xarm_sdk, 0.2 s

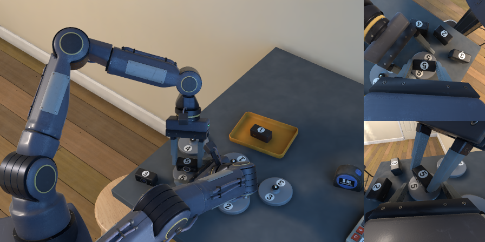R 462 258 887, -49 70 -52, 82 57 0, 89. L 457 267 924, -20 -45 -87, -92 40 0, 59. Camera 357 -824 2162, 7 71 -70, 97 -20 -11
right.set_servo_cartesian([461.9, 257.9, 886.7, -179.8, -58.5, 124.8])
right.set_gripper_position(684)
left.set_servo_cartesian([456.8, 267.3, 923.6, -179.9, -29.7, -113.6])
left.set_gripper_position(458)

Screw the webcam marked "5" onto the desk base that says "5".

right.set_servo_cartesian([462.7, 257.8, 886.8, -180.1, -58.5, 125.1])
right.set_gripper_position(561)
left.set_servo_cartesian([456.5, 265.6, 921.6, -180.1, -30.2, -119.5])
left.set_gripper_position(366)
